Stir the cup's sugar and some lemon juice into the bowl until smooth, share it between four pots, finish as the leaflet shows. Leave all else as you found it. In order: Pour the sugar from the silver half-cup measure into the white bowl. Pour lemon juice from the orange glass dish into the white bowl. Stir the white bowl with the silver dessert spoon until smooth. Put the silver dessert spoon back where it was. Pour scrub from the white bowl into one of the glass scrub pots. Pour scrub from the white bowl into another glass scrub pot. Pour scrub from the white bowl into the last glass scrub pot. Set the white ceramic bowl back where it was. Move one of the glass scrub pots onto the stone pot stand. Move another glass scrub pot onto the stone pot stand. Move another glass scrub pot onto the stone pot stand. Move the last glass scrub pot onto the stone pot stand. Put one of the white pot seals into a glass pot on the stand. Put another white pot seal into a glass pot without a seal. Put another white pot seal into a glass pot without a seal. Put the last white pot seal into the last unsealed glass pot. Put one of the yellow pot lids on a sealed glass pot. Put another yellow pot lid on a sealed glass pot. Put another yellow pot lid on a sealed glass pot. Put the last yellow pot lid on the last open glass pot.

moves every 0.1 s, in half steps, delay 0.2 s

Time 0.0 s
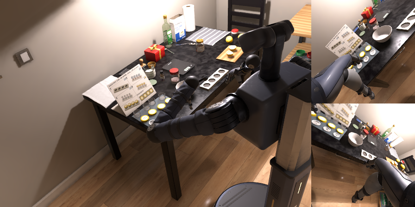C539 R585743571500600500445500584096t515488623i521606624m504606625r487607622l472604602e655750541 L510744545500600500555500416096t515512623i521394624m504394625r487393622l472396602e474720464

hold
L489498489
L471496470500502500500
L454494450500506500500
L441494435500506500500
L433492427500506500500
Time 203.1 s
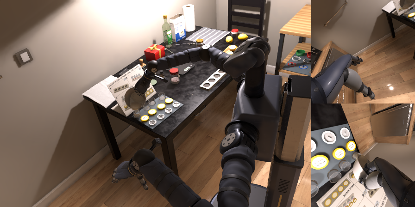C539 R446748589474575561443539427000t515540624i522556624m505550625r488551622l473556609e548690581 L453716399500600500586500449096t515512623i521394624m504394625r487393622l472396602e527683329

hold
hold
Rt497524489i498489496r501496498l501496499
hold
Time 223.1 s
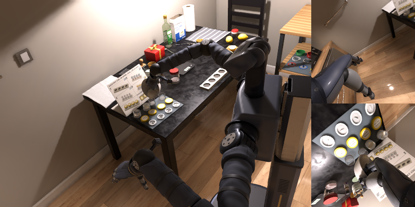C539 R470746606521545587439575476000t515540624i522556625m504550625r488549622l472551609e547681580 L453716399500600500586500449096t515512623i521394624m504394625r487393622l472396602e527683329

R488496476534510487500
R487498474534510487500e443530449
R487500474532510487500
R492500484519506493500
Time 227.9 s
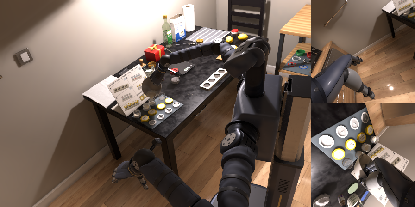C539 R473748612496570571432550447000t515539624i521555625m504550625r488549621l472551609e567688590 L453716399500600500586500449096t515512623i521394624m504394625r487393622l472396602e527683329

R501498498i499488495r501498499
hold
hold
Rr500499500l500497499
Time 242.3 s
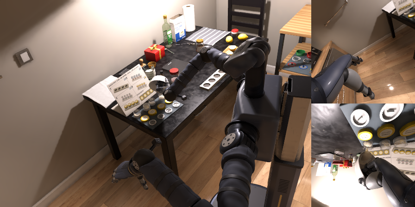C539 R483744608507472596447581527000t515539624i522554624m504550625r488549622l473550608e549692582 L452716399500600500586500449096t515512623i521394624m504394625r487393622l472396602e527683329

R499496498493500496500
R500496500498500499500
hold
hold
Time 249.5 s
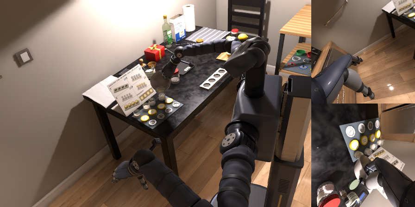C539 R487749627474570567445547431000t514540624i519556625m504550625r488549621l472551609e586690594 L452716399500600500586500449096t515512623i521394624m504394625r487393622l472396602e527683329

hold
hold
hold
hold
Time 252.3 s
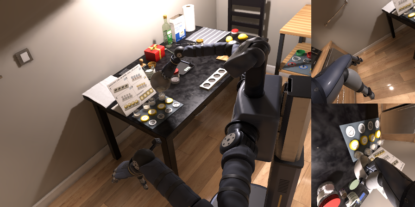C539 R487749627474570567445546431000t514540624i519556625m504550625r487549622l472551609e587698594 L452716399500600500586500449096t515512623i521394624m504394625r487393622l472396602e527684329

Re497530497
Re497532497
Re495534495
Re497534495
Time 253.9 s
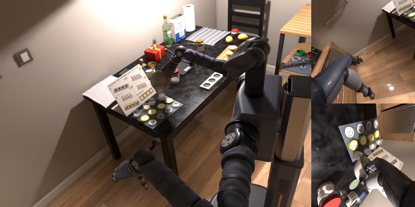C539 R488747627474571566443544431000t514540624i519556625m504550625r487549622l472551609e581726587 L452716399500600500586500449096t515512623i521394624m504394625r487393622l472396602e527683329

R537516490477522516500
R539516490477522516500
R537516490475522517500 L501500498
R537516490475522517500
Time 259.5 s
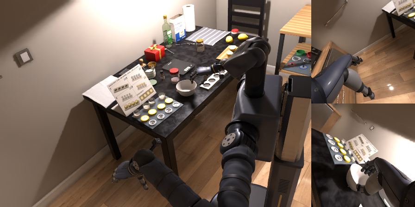C539 R533759613455588514411454504040t515519624i521575625m504575625r488575622l472577610e630752556 L453716399500600500586500449096t515512623i521394624m504394625r487393622l472396602e527683329

hold
Rt500499500
Rt500494501i501507501m500503500r500497499
Rt500484502i501514502m501513502r500482490l502489498
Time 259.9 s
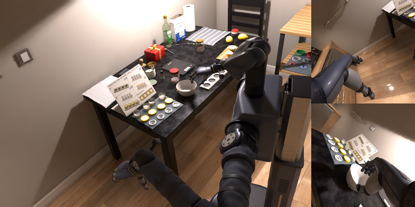C539 R533759613455588514411454504040t515519624i521575625m504575625r488575622l472577610e630752556 L453716399500600500586500449096t515512623i521394624m504394625r487393622l472396602e527683329

Rt500475500i502525500m502524501r502468471l505472486
Rt501477499i502524498m502527500r502470453l507463465
Rt500483497m502519498r502483460l504474456
Ri501507498r501496477l501491467
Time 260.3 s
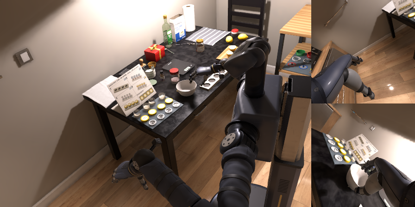C539 R533760613455588514411454504069t515505626i522590627m505587627r488556610l475564606e630752556 L453716399500600500586500449096t515512623i521394624m504394625r487393622l472396602e527683329

Rl500500484
Rm500501500r500501495
R491496498499500498500t500507501i500491501m500493500r500501496l501500497
R470490489499502496500t500511501i500485501m500488500
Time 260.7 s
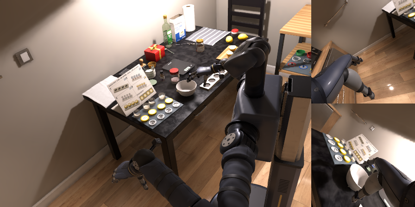C539 R533759613455588514411454504096t515488623i524606624m506606625r490539570l478539563e630752556 L453716399500600500586500449096t515512623i521394624m504394625r487393622l472396602e527683329

R444484477498504492500t500513501i500486501m500488500
R421482469496506491500t500512500i500489500m500488500
R408486464495506489500t500511500i500496500m500489500
R405496461495508489500t500506500i500496500m500495500e435494542
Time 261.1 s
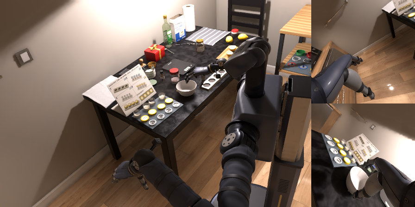C539 R525757610459590514409458506078t515500624i524591626m506594625r490540566l479539560e625750563 L453716399500600500586500449096t515512623i521394624m504394625r487393622l472396602e527683329

R405504461495508489500t500502500i500501500e422502533
R403508461495508489500t500506500i500497500m500499500r500500499e412504525
R403510461495508489500t500501500i500499500e403506517
R403510461493508489500t500505500i500498500m500497500e397510509 L500500500
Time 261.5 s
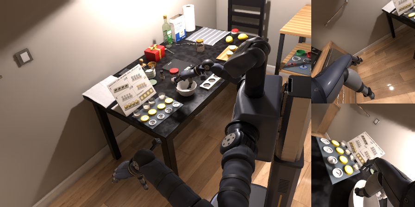C539 R504757602468594512407467513065t515508624i524587626m506587625r490540566l479539560e609749571 L453716399500600500586500449096t515512623i521394624m504394625r487393622l472396602e527683329

R403510461493508489500t500499500i500499500e390508500
R402510460495506489500m500499500e388506490
R402510460495506489500e388502482
R402510460495508489500 L501500498
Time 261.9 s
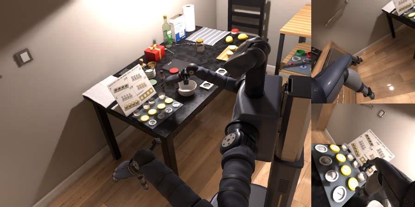C539 R486759595476597509405475519059t515511624i524585626m506585625r490540566l479539560e592750572 L453716399500600500586500449096t515512623i521394624m504394625r487393622l472396602e527683329

R403510461495508489500
R403510461495508489500
R405510463495508489500 L501500502
R405512463495506489500
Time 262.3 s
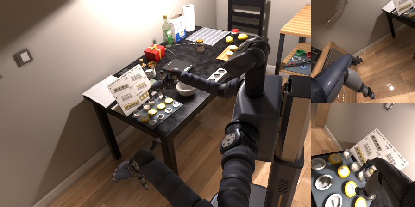C539 R465762587486599506404485525060t515510624i524585626m506584625r490540566l479539560e567749567 L453716399500600500586500449096t515512623i521394624m504394625r487393622l472396602e528683329

R403512461495506489500
R403512461495508489500
R417514466496508491500
R451520480498504494500
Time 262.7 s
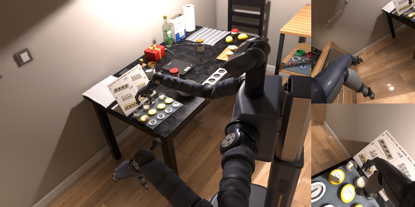C539 R444764579495600503405495530060t515510624i524585626m506584625r490540566l479539560e545742559 L453716399500600500586500449096t515512623i521394624m504394625r487393622l472396602e527683329

R481522492
R498516501
L501498502
hold
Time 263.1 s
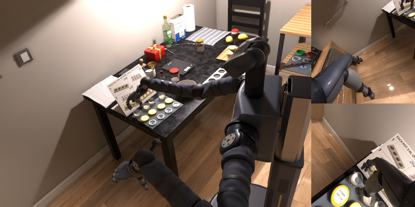C539 R432768574501600501406500534060t515510624i524585626m506584625r490540566l479539560e533734552 L452716399500600500586500449096t515512623i521394624m504394625r487393622l472396602e527683329

hold
R498508499498500501500
R498516501
R498524501
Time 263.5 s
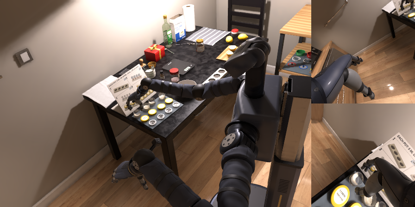C539 R433769574500600501406500534060t515510624i524585626m506584625r490540566l479539560e533734552 L452716399500600500586500449096t515512623i521394624m504394625r487393622l472396602e527683329

R498528501498502501500
R500524500
R500518500500500500500
R500510500
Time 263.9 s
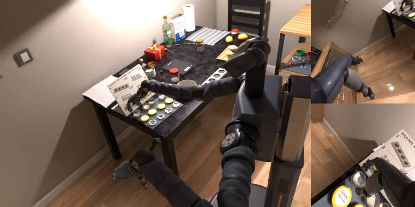C539 R432773574500600499406500534060t515510624i524585626m506584625r490540566l479539560e533735551 L452716399500600500586500449096t515512623i521394624m504394625r487393622l472396602e527683329

hold
hold
hold
Rt500504500i500496500m500496500
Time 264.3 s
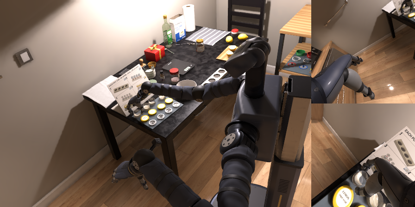C539 R432776574500600499406500534060t515510624i524585626m506584625r490540566l479539560e533735551 L452716399500600500586500449096t515512623i521394624m504394625r487393622l472396602e527683329

Rt500512500i500489500m500488500
Ri500489500m500488500
Rt500503500i500499500m500499500
Rt501507499i500498499m500498499r500501499l500500499
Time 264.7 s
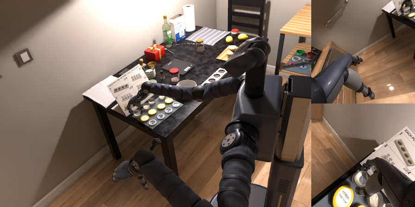C539 R432776574500600499406500534052t515514624i524581626m506580625r490540566l479539560e533735551 L453716399500600500586500449096t515512623i521394624m504394625r487393622l472396602e527683329

Rt501514497i499495499m500494498r500500497l500500497
Rt501517497i499492499m500492498l501500497
Rt501516497i499491499m500490498r500500497
Rr500500497l501501497
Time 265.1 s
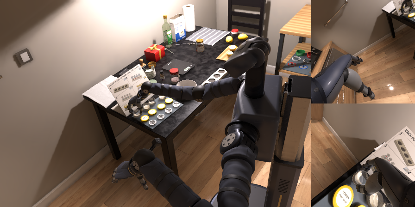C539 R432776574500600499406500534043t515519624i524576625m506577625r490540565l479539558e533735551 L452716399500600500586500449096t515512623i521394624m504394625r487393622l472396602e527683329

Rt501516497
R500496500r500500497
R502480501r500500497l500500498
R510460506
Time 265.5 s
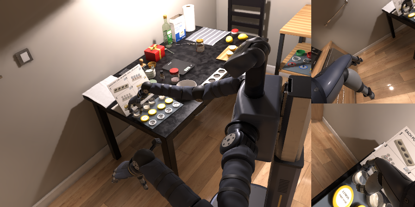C539 R432776574500600499406500534041t515519624i523575625m507576625r490540561l479540555e533735551 L452716399500600500586500449096t515512623i521394624m504394625r487393622l472396602e527683329

R531442515500502500500
R555434527r499501498l500501498
R574446538500502500500
R588464543500504500500
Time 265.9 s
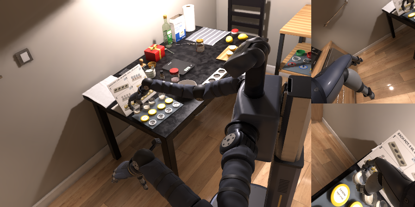C539 R436766576500600500406500535041t515519624i523575625m507576625r491540558l479540553e537737556 L452716399500600500586500449096t515512623i521394624m504394625r487393622l472396602e527683329

R595480547t500517497r500502499l500501499
R596488549498504499500
R596490549498504499500
R597490547499504498500
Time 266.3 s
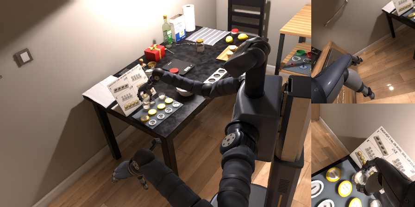C539 R453759584499600500407499537041t515519624i523575625m507576625r490541556l479541551e549742563 L452716399500600500586500449096t515512623i521394624m504394625r487393622l472396602e527683329

R598490549499504498500
R596492549499504498500
R598492549499504498500
R598490549498504501500
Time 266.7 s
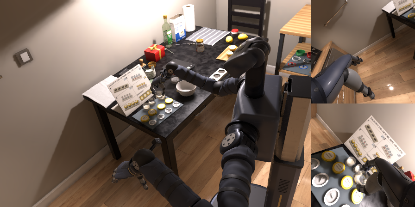C539 R474757594499600500408500540041t514519624i523575625m507576625r490542556l478542551e566745570 L452716399500600500586500449096t515512623i521394624m504394625r487393622l472396602e527683329

R596490549498504501500
R595492547499504498500
R595494547499504498500
R595496547499504498500
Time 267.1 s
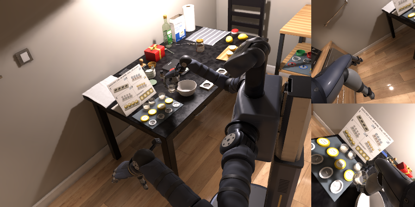C539 R497755606499600499410499543041t514519624i523575625m507576625r490542556l478542551e588745576 L453716399500600500586500449096t515512623i521394624m504394625r487393622l472396602e527683329

R596498549499504498500
R596500549500504500500
R595504547500504500500
R595508547499504498500
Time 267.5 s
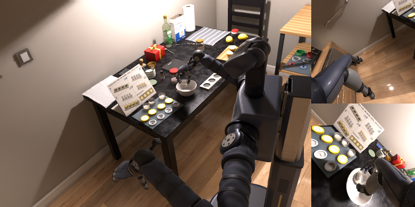C539 R516755615500600499411500545041t514519624i523575625m507576625r490542556l478542551e601744577 L453716399500600500586500449096t515512623i521394624m504394625r487393622l472396602e527683329

R593520546499504498500
R588534545499504498500t502517497r500501500
R581550541499504498500
R569560535
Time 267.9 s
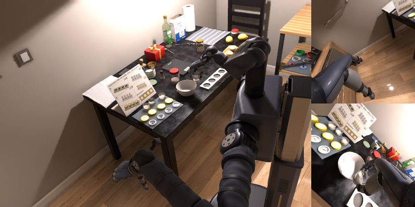C539 R536757625499600499412500548041t514519624i523575625m507576625r490542556l478542551e614745573 L453716399500600500586500449096t515512623i521394624m504394625r487393622l472396602e527683329

R545554521502502499500
R519538509
R505518503
hold
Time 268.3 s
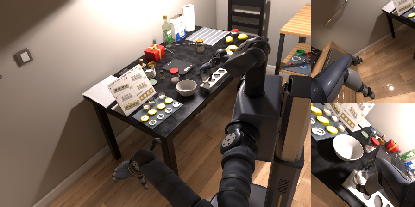C539 R551768632499600499413500550041t515519624i523575625m507576625r490543556l478542551e620749567 L453716399500600500586500449096t515512623i521394624m504394625r487393622l472396602e527683329

hold
hold
R499502498
R499504498
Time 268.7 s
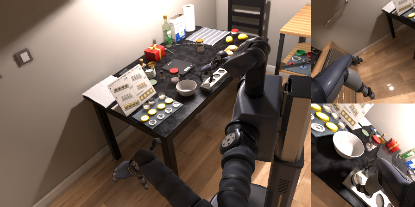C539 R552771633499600500413500550041t515519624i523575625m507576625r490543556l478542551e621750566 L453716399500600500586500449096t515512623i521394624m504394625r487393622l472396602e527683329

R502510499
R502516499
R500516500
R500510500
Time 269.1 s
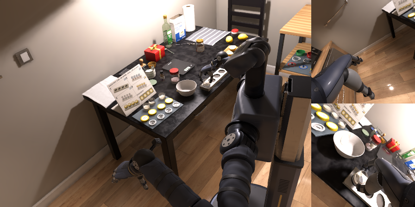C539 R552772633500600500413500550041t515519624i523575625m507576625r490543556l478542551e621751565 L453716399500600500586500449096t515512623i521394624m504394625r487393622l472396602e527683329

R500504500
R499502498
hold
hold
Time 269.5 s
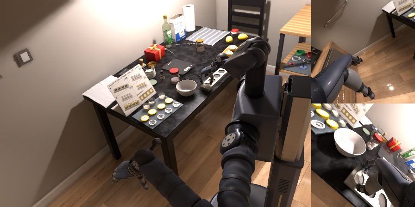C539 R552774633500600500413500550041t515519624i523575625m507576625r490543556l478542551e621751564 L453716399500600500586500449096t515512623i521394624m504394625r487393622l472396602e527683329

Rt501513497i500494499m499493498
Rt500504500i500498500m500498500
Rt500499500i500501500m500501500
Rt500498500i500502500m500502500
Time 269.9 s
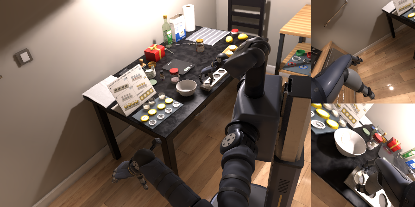C539 R552775632500600500413500550042t515519624i524575625m506576625r490543556l478542551e621751564 L453716399500600500586500449096t515512623i521394624m504394625r487393622l472396602e527683329

Rt500497500i500504500m500504500
Rt500496500i500504500m500504500
Rt500492500i500507500m500507500r500498503l500499504
Rm500505500r500497504l500499503
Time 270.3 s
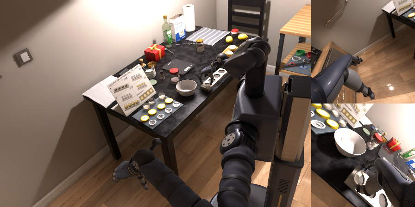C539 R552774632500600500413500550048t515516625i524578625m506579626r490543556l478542551e621751564 L453716399500600500586500449096t515512623i521394624m504394625r487393622l472396602e527683329

Rt500496500r500498506l501498506
Rl500500503
Rr500500503l500500503
Rr500500502l500500502
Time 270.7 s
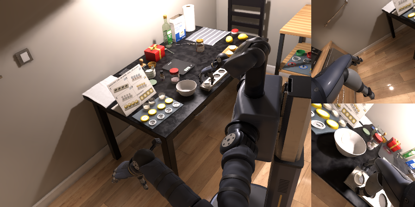C539 R552774632500600500413500550060t515509625i524584625m506584626r490540560l478540554e621751564 L453716399500600500586500449096t515512623i521394624m504394625r487393622l472396602e527683329

R500498500r500500502
R500488500r500500502
R500478500r500500502l500500501
R500466500
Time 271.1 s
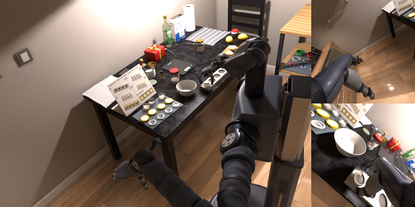C539 R552774632500600500413500550060t515509625i524584625m506584626r490540564l478540558e621751564 L453716399500600500586500449096t515512623i521394624m504394625r487393622l472396602e527683329

R500460500
R500466500l501499501
R500476500
R500486500
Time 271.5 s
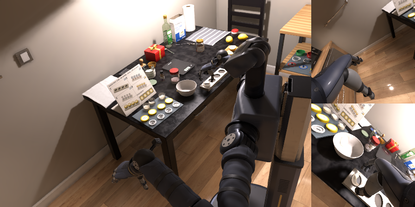C539 R552768632500600500413500550060t515509625i524584625m506584626r490540566l478540559e621749566 L453716399500600500586500449096t515512623i521394624m504394625r487393622l472396602e527683329

hold
hold
hold
hold
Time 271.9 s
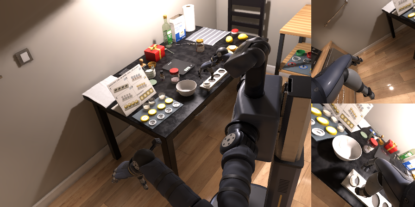C539 R552764632500600500413500550060t515509625i524584625m506584626r490540566l479539560e621748568 L453716399500600500586500449096t515512623i521394624m504394625r487393622l472396602e527683329

R477490490
R451478480500498500500
R428472469500496500500
R412474463499496498500
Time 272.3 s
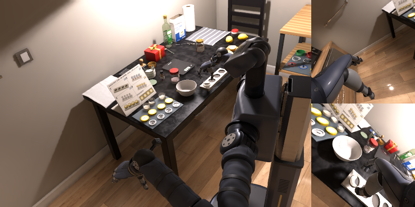C539 R548763631500600500413500550060t515509625i524584625m506584626r490540566l479539560e619747569 L453716399500600500586500449096t515512623i521394624m504394625r487393622l472396602e527683329

R404484459500496500500
R402494458500496500500e442498517
R402500458500494500500
R400502458501494502500
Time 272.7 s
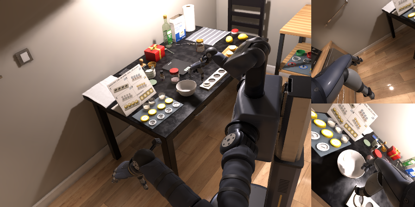C539 R532759624500600500412501547060t515509625i524584625m506584626r490540566l479539560e612745574 L453716399500600500586500449096t515512623i521394624m504394625r487393622l472396602e527683329

R400502458501496502500
R400502458499496502500
R402506458499496502500
R402510458501494502500
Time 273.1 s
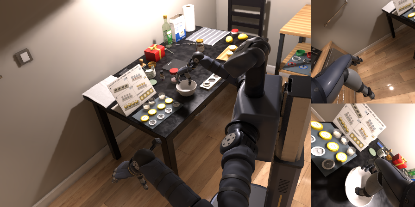C539 R507759614501600500410501544060t515509625i524584625m506584626r490540566l479539560e593745577 L453716399500600500586500449096t515512623i521394624m504394625r487393622l472396602e527683329

R402510458
R402510458500496500500
R402510458500494500500
R402512458501494502500
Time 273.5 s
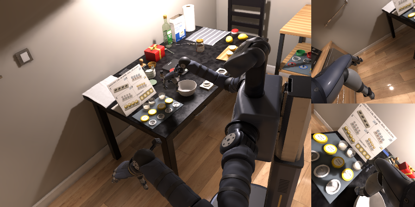C539 R488761606500600499409501541060t515509625i524584625m506584626r490540566l479539560e579745575 L453716399500600500586500449096t515512623i521394624m504394625r487393622l472396602e527683329

R402512458501496502500
R402510458501496502500
R402510460502496501500
R409514462502496501500
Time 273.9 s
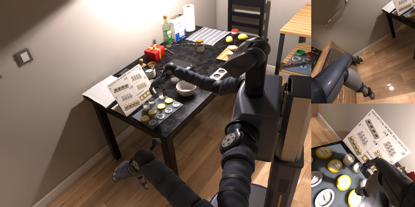C539 R467763597501600499407501537060t515509625i524584625m506584626r490540566l479539560e561743569 L453716399500600500586500449096t515512623i521394624m504394625r487393622l472396602e527683329

R437520473
R472524489501498502500
R494518500
hold
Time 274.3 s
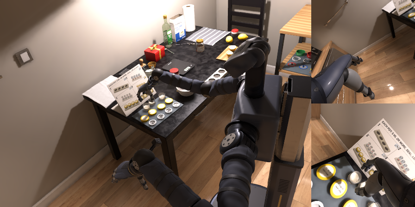C539 R447767589501600500406501535060t515509625i524584625m506585626r490540566l479539560e545739562 L452716399500600500586500449096t515512623i521394624m504394625r487393622l472396602e527683329

hold
hold
R501506498
R501516498
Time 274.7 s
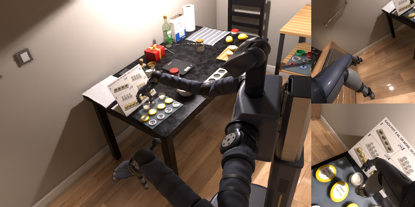C539 R447769589500600500406500534060t515509625i524584625m506585626r490540566l479539560e545739562 L453716399500600500586500449096t515512623i521394624m504394625r487393622l472396602e527683329

R500524500
R500528500
R499524498
R500516500
